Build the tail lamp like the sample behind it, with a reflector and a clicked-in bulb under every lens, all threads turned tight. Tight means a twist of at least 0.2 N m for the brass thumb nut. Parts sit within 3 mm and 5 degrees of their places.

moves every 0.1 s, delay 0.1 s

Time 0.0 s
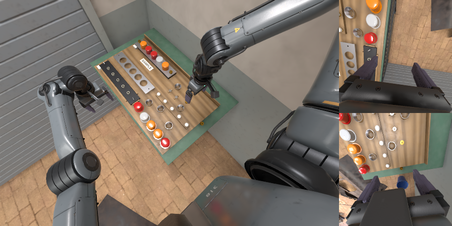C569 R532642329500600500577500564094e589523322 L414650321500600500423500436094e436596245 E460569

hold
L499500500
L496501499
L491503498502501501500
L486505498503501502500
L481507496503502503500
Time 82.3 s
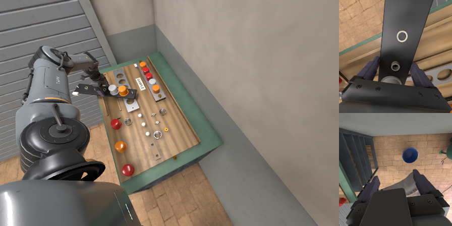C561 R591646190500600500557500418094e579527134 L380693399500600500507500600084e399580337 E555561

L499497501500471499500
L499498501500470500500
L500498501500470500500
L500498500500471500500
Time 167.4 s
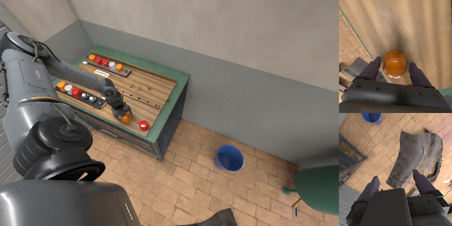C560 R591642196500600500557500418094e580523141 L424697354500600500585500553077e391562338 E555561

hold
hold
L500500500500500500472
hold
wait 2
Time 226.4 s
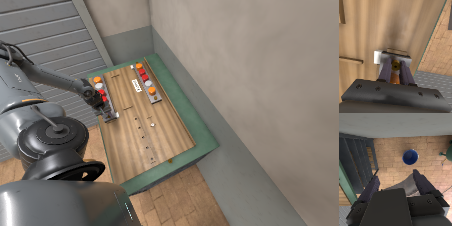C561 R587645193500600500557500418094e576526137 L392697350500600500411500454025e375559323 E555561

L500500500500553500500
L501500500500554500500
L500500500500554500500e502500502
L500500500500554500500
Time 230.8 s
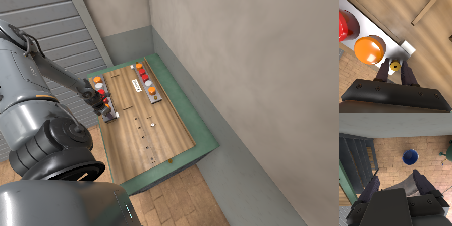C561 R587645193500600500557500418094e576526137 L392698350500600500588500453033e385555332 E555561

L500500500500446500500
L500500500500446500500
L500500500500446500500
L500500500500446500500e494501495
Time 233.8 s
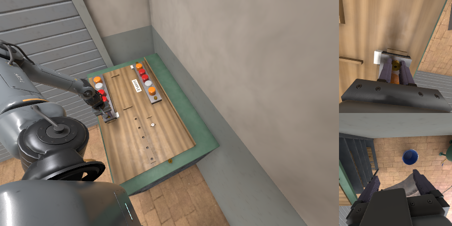C561 R587645193500600500557500418094e576526137 L392698350500600500411500454023e376559324 E555561

L500500500500546500500
L500500500500553500500e503498503
L500500500500554500500
L500500500500554500500
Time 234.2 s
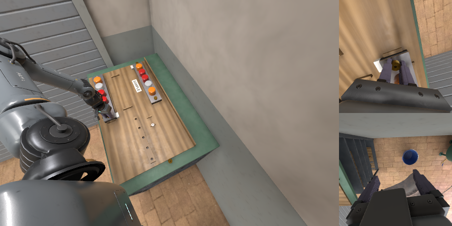C561 R587645193500600500557500418094e576526137 L392698350500600500402500518023e377559325 E555561

L500500500500554500500
L501500500500554500500
L501500500500554500500
L501500500500554500500
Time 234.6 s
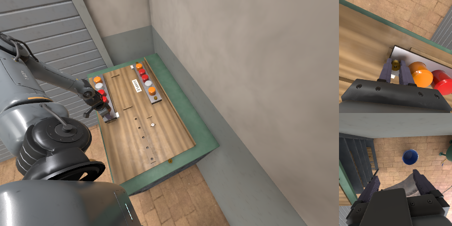C561 R587645193500600500557500418094e576526137 L392698350500600500447500585023e379557327 E555561

L500500500500553500500e503498502
L500500500500554500500
L500500500500554500500
L501500500500554500500
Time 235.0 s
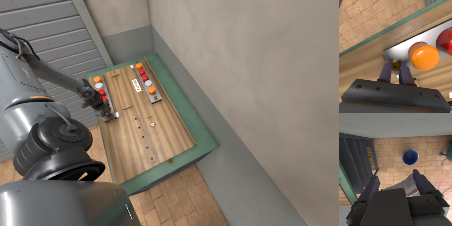C561 R587644192500600500557500418094e576526137 L392697350500600500527500596023e381556328 E555561

L501500500500554500500
L501500500500554500500e501499501
L500500500500553500500
L500500500500554500500
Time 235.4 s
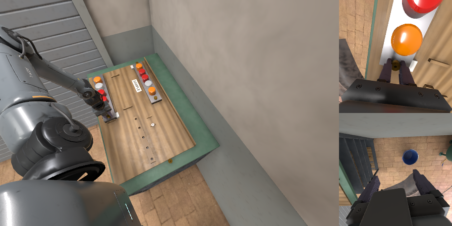C561 R587644193500600500557500418094e576526137 L392698350500600500589500546023e383556330 E555561

L500500500500554500500
L500500500500554500500
L500500500500554500500
L500500500500554500500
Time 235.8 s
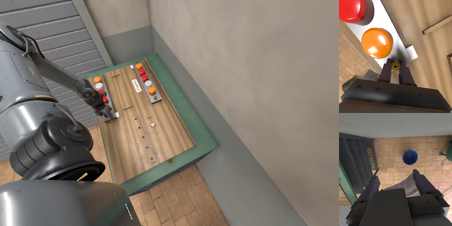C561 R587645193500600500557500418094e576526137 L392698350500600500594500465023e385555331 E555561

L500500500500553500500
L500500500500553500500e502498501
L500500500500554500500
L500500500500554500500
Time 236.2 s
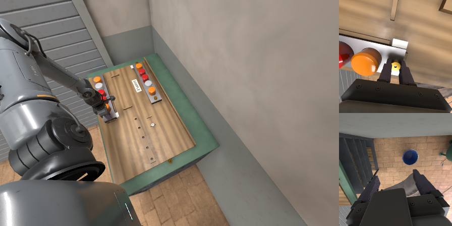C561 R587645193500600500557500418094e576526137 L392698350500600500538500408023e386555332 E555561

L500500500500554500500
L500500500500554500500
L500500500500550500510
L500500500500531500500
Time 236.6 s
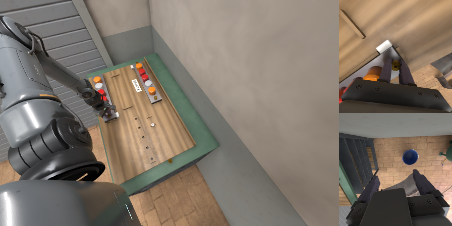C561 R587644193500600500557500418094e576526137 L392698350500600500458500409023e388554334 E555561

hold
hold
L500500500500500500500
hold
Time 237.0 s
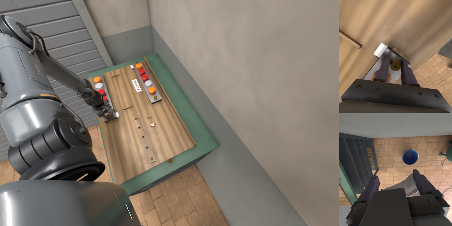C561 R587644193500600500557500418094e576526137 L392698350500600500443500418033e389554334 E555561

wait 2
L500500500500477500500e495502497
L500500500500454500500
L500500500500447500500
L500500500500446500500
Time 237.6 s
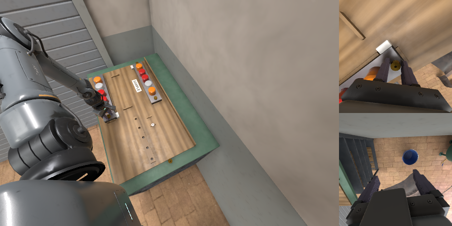C561 R587645192500600500557500418094e576526137 L392698351500600500474500403033e387554333 E555561

L501499500500446500500
L500500500500446500500
L499500500500446500500
L500500500500447500500
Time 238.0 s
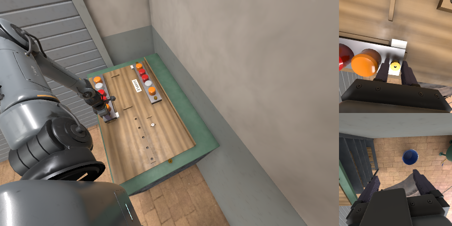C561 R587645193500600500557500418094e576526137 L392698350500600500554500416033e386555332 E555561

L500500500500447500500e493503495
L500500500500446500500
L500500500500446500500
L500500500500446501500
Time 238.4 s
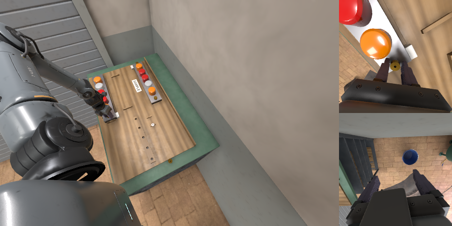C561 R587645192500600500557500418094e576526137 L392698350501600500598499482033e384555331 E555561

L500500501500446500500
L500500500500447500500
L500500500500447500500
L501500500500446500500
